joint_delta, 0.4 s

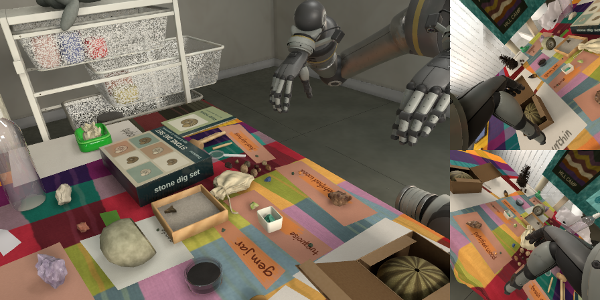R joints 40 56 25 137 72 -97 22, 554 -312 170, -7 9 -99, 98 22 -5, 81, tips 13 -10 103, 18 89 104, 3 90 105, -11 90 102, -24 88 86. L joints 143 31 -85 132 69 -98 98, 597 24 234, 0 0 -100, -100 0 0, 81, tips 13 10 103, 18 -89 104, 3 -90 105, -11 -90 102, -24 -88 86. Torso joints 85. Camera 1080 311 475, -40 -79 -47, -86 50 -9

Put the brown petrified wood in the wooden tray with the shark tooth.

R606453282496414542485500 L501500501501501500500500
